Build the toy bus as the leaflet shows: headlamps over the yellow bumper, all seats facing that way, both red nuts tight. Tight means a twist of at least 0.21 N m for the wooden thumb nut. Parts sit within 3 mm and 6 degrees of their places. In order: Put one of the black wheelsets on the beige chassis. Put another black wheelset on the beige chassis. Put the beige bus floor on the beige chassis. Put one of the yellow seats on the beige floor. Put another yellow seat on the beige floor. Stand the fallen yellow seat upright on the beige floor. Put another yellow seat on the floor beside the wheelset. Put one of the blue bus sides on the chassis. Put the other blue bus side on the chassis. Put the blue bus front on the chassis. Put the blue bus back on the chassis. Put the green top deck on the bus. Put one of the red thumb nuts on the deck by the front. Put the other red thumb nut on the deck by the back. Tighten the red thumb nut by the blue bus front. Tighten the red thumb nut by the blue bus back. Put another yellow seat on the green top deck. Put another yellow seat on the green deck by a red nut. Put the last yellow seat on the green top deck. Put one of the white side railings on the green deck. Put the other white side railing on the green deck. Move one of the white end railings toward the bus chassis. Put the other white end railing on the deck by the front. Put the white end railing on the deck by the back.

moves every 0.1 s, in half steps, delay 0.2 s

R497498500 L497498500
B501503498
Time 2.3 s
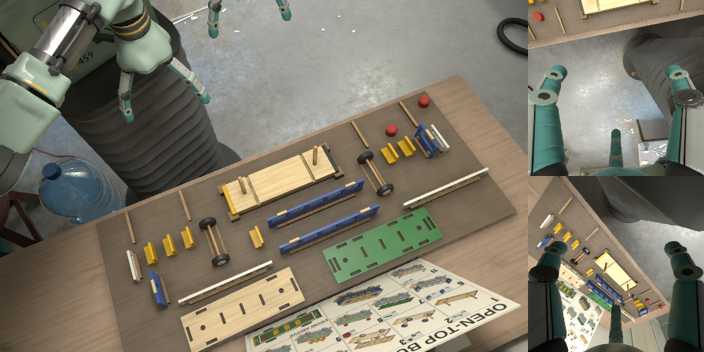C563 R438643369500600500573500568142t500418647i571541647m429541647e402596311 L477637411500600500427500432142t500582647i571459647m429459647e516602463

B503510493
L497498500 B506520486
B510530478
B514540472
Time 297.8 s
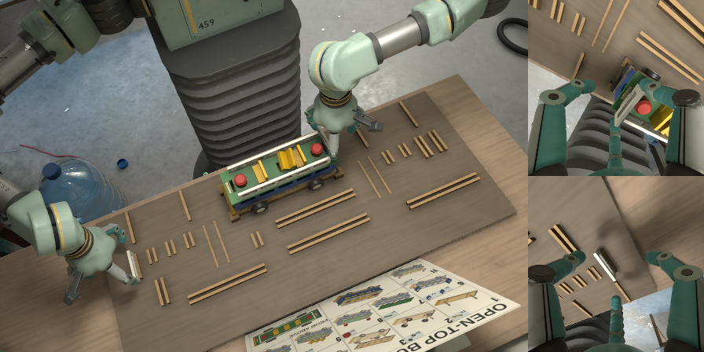C563 R398705303500600500421500562096t500444647i548528647m452528647e345632347 L520692369505600503489503401075t500546646i536479646m458474647e579620398

hold
L490504500i499500500m505507500
L490504500501506498500i501499500
Lt500501500i502499500m504507500
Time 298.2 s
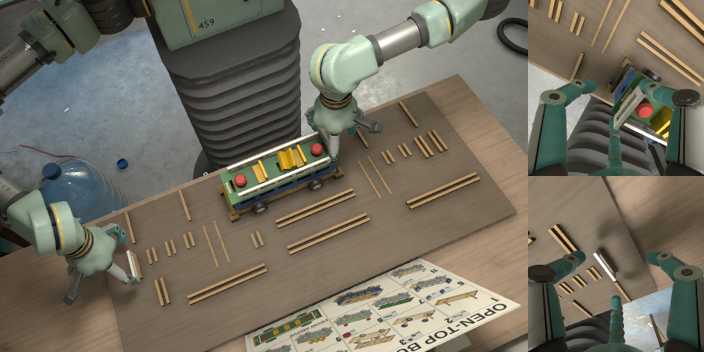C563 R398705303500600500421500562096t500444647i548528647m452528647e345632347 L520694369505600502489503401074t500546646i535480646m459473646e579621398

hold
Lm504506500
L490504497500506500500
Lt500500501i499500500m506507500
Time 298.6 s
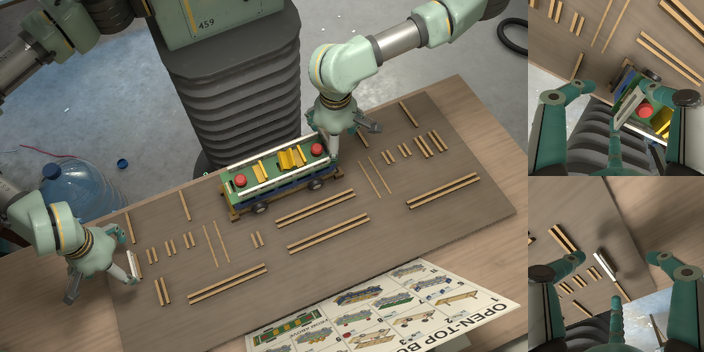C563 R398705303500600500421500562096t500444647i548528647m452528647e345632347 L520694369506600502489503401075t500546646i536479646m458473647e579621398

L488504493497508500500i499501500
L486504492496510499500
L486506492m506507499
L486508495t500503500i501500500m505507499
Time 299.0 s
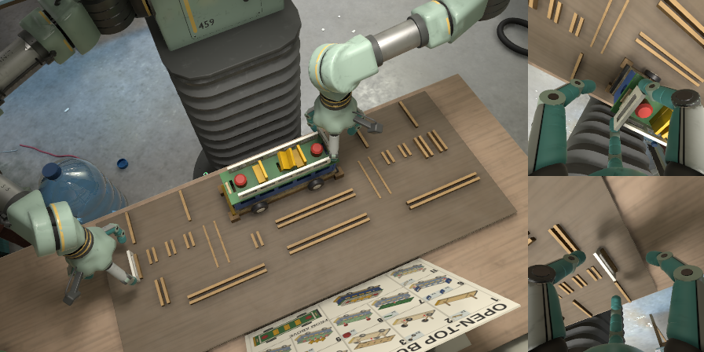C563 R398705303500600500421500562096t500444647i548528647m452528647e345632347 L520694369505600501489502401074t500544646i535479646m458473647e579621398

L485510496i501499500
L485512496m505507500
L485516496i501499500
L485518496t500505501
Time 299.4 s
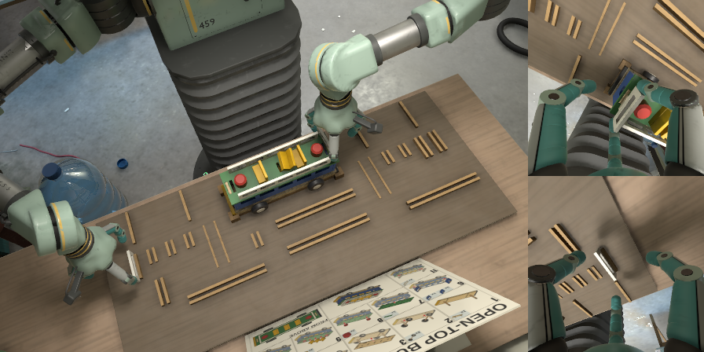C563 R399705303500600500421500562096t500444647i548528647m452528647e345632347 L520694368505600499488500401073t500542646i536480646m458472646e579621398

L485514496t500504501i499500500m505506500
Lt500507501i503498500m501503500
Lt500508502m502504500
Lt500509502m502505500
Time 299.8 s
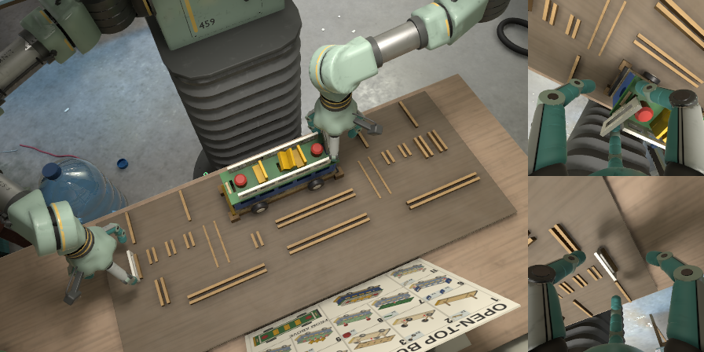C563 R399705303500600500421500562096t500444647i548528647m452528647e345632347 L520696369505600499489499401070t500540645i536479646m459474647e579622398

Lt500510502
Lt500511502m503506500
Lt500512502m503507500
L485508496t500513501
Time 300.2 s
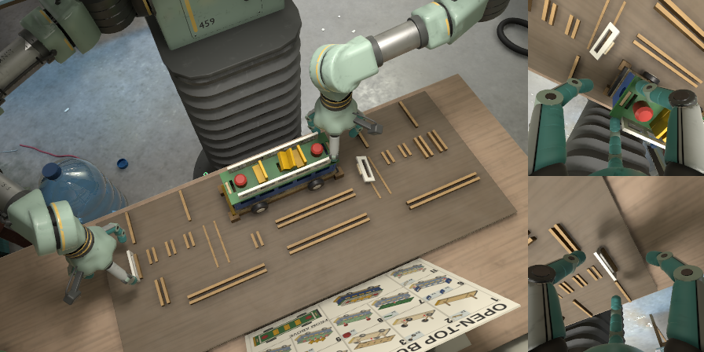C563 R399705303500600500421500562096t500444647i548528647m452528647e345632347 L520696369505600498489499401073t500540646i539477646m459474647e579623398

L493504500t500513501m504507500
L500498503
L508490503t500512500m504507499
L514484505t500510500
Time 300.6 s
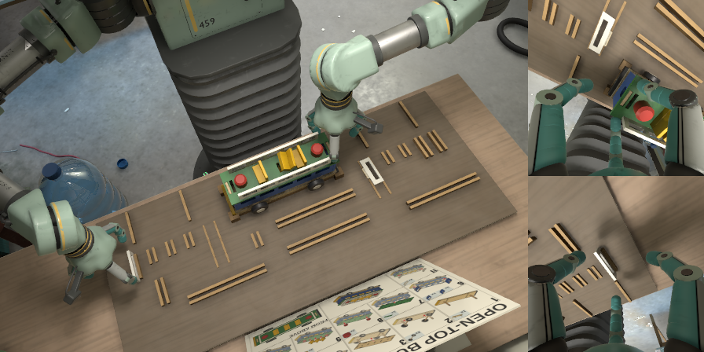C563 R399705303500600500421500562096t500444647i548528647m452528647e345632347 L521696369505600498488499401075t500544647i539477646m459477647e580622399

L522472504m506504499
L532460504t500504500
L546456502t500497500m505502500
L557456501t500492500m500498501
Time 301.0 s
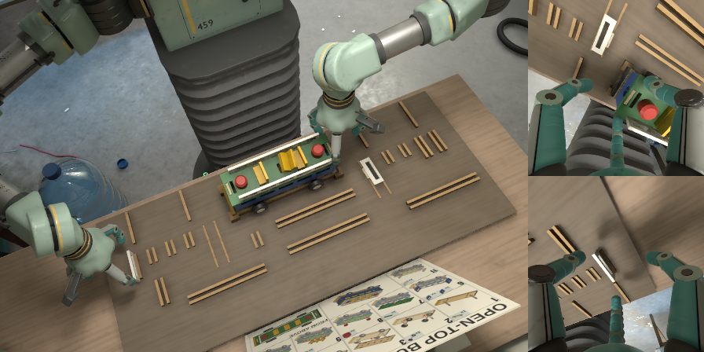C563 R398705303500600500421500562096t500444647i548528647m452528647e344632347 L522693369505600500486500401080t500555647i539477646m461480646e581620401

L560466497t500492500m497496501
L556474495
L541486496t500497500
hold
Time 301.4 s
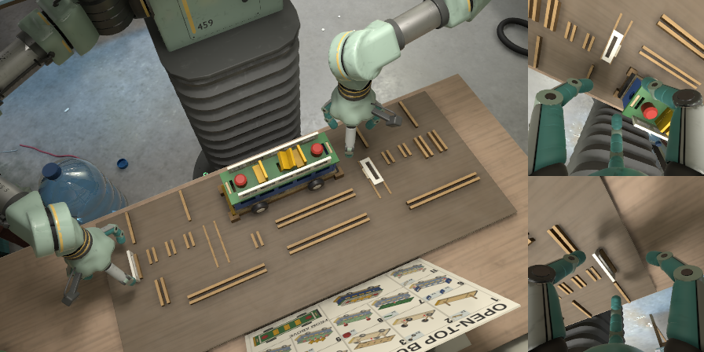C563 R398705303500600500421500562096t500444647i548528647m452528647e344632347 L530688369506600499485500401074t500548647i539477646m463480647e585616407

L510496500500500500500
hold
L500498503
Lm500499500
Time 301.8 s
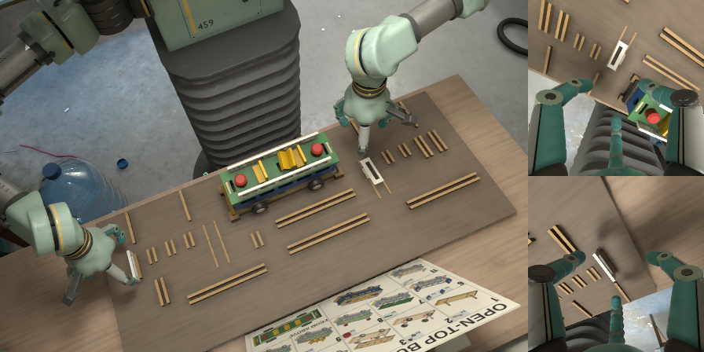C563 R398705303500600500421500562096t500444647i548528647m452528647e345632347 L535686368506600500485501401074t500546647i539477646m461478647e587615411

R502496504t500501500i497498500m503498500
R514492511t500509500i490494500m509494500
R530486520t500509500m509494500
R558474536t500509500i490494500m510494500
R583466550t500511500i490494500m511494500
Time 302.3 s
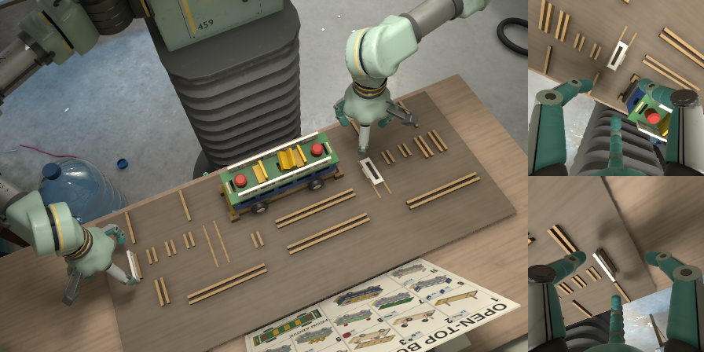C563 R398705303500600500421500562090t500446647i545526647m455526647e345632347 L535686368506600500485501401074t500546647i539477646m461477647e587615411

R603458563500498500500t500511500i490494500m511494500
R609456568t500512500i489494500m511494500e555484454
R613454570t500512500i489493500m511493500e565488451
R613456570t500513500i489493500m511493500e573484447
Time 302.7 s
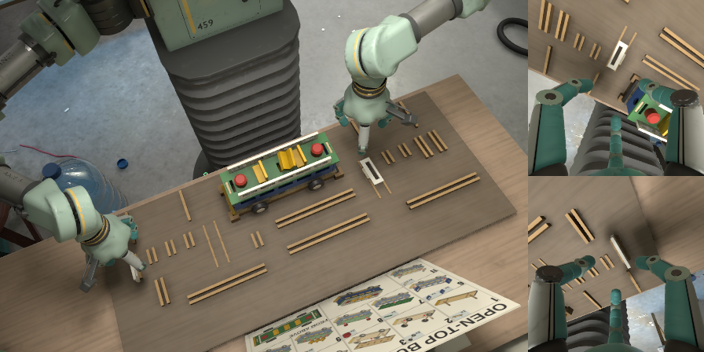C563 R409701309500600500421500561061t500460647i533519647m467519647e348631344 L535686368506600500485501401074t500546647i539477646m461477647e587615411

R614454571t500513500i489493500m512493500
R614456571t500513499i494497499m506497499
R614454571t500506499i494497499m506497499
R613456570t500503500i498499499m502499499
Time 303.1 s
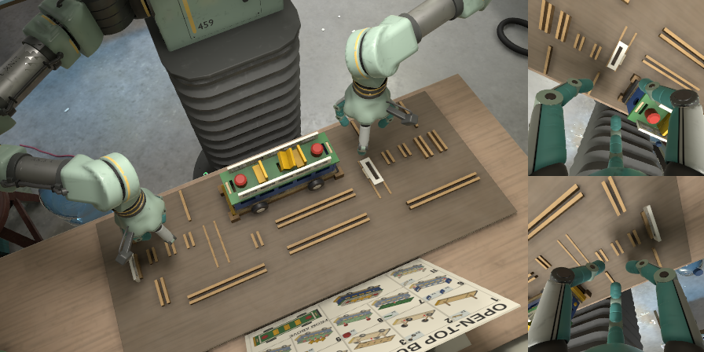C563 R426694320500600500421500561031t500475647i520511647m480511647e358629336 L535686368506600500485501401074t500546647i539477646m461477647e587615411

R611456572t500502499i495497498m506497498
R611456572t500502500i498499500m502499500
R611456572t500503499i496498499m504498499
R613458570t500501501i500500501m499500501
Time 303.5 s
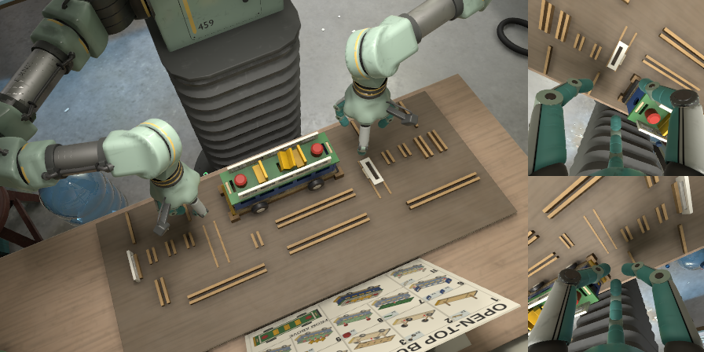C563 R444688330500600500421500561019t500482646i515509646m485508646e374627328 L535686368506600500485501401074t500546647i539477646m461477647e587615411

R605466567t500503499i497498498m504498498
R595474560t500499501i501501501m499501501
R571490546m498501501
R549500532t500499501
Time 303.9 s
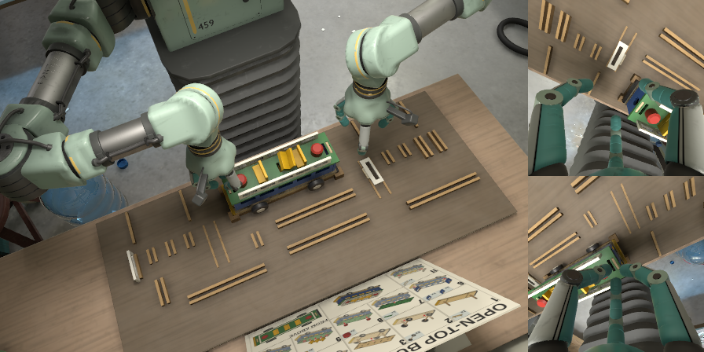C563 R462682341500600500421500561014t500485646i513507646m488507646e394624323 L535686368506600500485501401074t500546647i539477646m461477647e587615411

R524504518
hold
hold
hold
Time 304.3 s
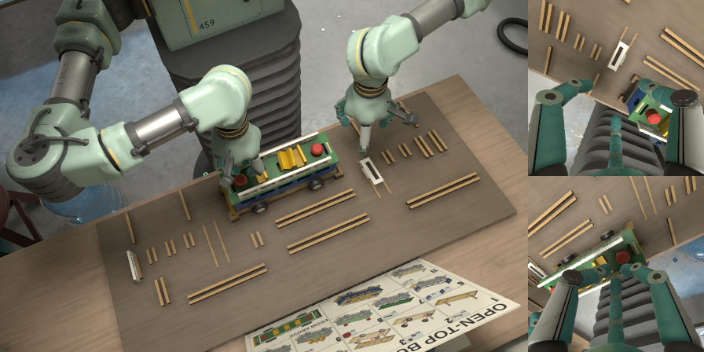C563 R472681347499600500421500561016t500484647i513508646m486508647e406624322 L535686368505600500485500401074t500546647i539477646m461477647e587615411

hold
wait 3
R494500501
hold
hold
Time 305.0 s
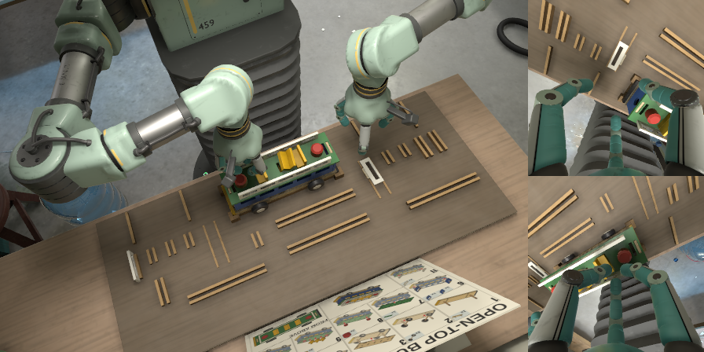C563 R472681347500600500421500561016t500484647i513508646m486508647e407624322 L535686368505600500485500401074t500546647i539477646m461477647e587615411

hold
hold
R498516503
R496536502
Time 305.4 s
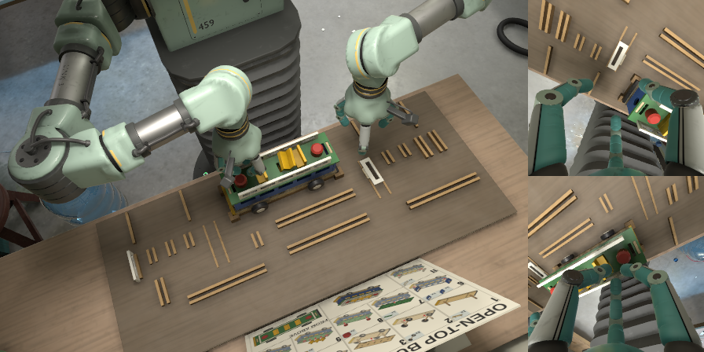C563 R472681347500600500421500561016t500484647i513508646m486508647e406625322 L535686368505600500485500401074t500546647i539477646m461477647e587615411

R495546504
R496542502
R498530503
R498520503
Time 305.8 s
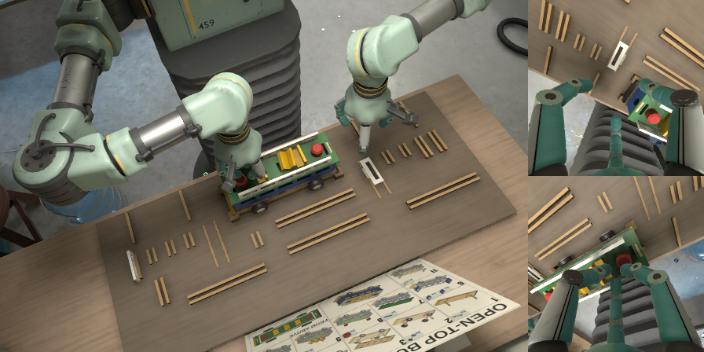C563 R471686347500600500421500561016t500484647i513508646m486508647e406627322 L535686368505600500485500401074t500546647i539477646m461477647e587615411

R498512506
R496510509
R495510514
R494512515
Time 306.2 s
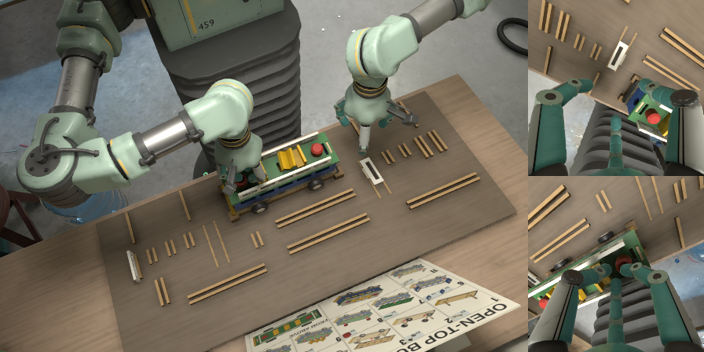C563 R471690347500600500421500561016t500484647i514508646m486508647e406630322 L535686368505600500485500401074t500546647i539477646m461477647e587615411

hold
R497510510i500504502
Ri500505503
hold
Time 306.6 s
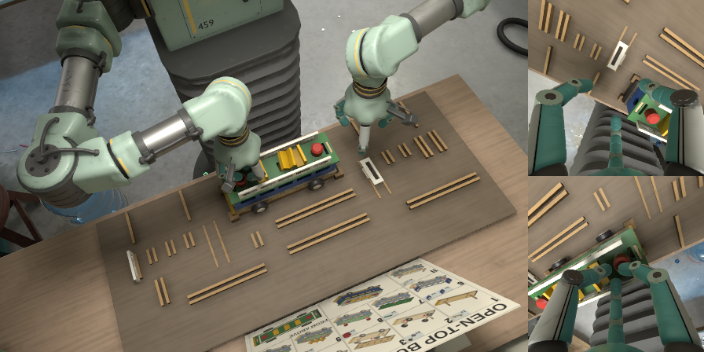C563 R470690348500600499421500561015t500484647i514504644m486508647e406630322 L535686368505600500485500401074t500546647i539477646m461477647e587615411

Ri500507504
R500510507
Ri500508504
Ri500509504
R498510506i500510504
R499502504i500511504
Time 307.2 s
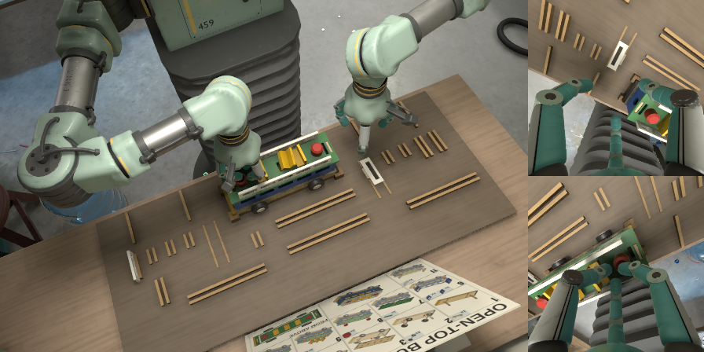C563 R470690348500600499421500561015t500484647i514504645m486508647e406630322 L535686368505600500485500401074t500546647i539477646m461477647e587615411

R499492502i500511504
R497480500
R500468503501500498500i503508504
R520458510
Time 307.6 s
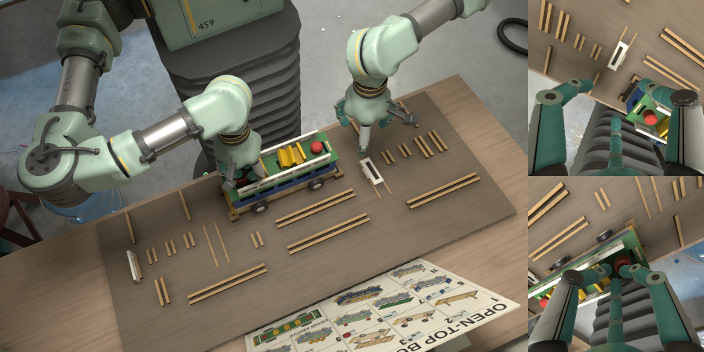C563 R471689348500600499421500561015t500484647i511509647m486508647e406630322 L535686368505600500485500401074t500546647i539477646m461477647e587615411

R544454521498500499500i501496499
R571464531i500493497
R587478538500500500500i500493497
R589490538
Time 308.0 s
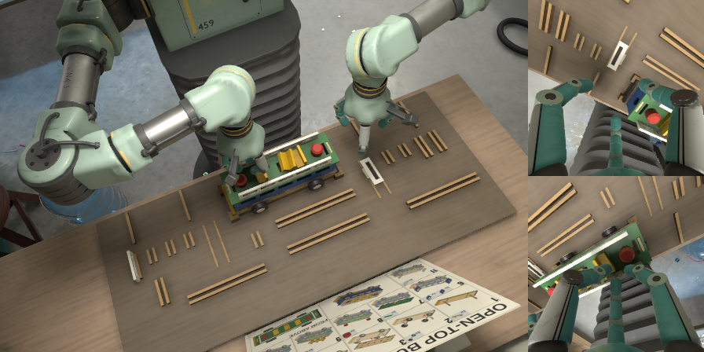C563 R474683350500600499421500561018t500484647i514513649m486508647e409627322 L535686368506600500485501401074t500546647i539477646m461477647e587615411

R582496534
R555498524
R529498515
hold
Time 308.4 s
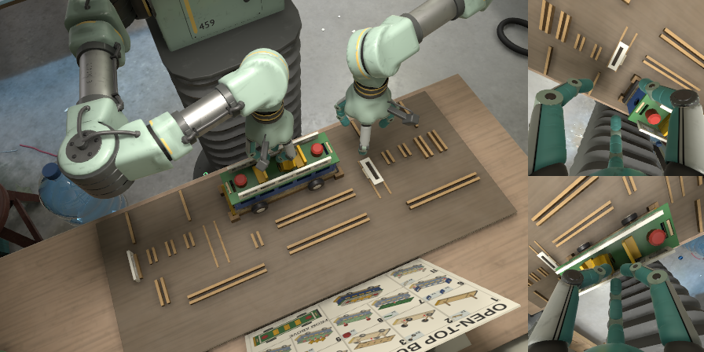C563 R488682355500600500421500561016t500484647i514508647m486508647e424625323 L535686368505600500485500401074t500546647i539477646m461477647e587615411

hold
hold
hold
R500500503
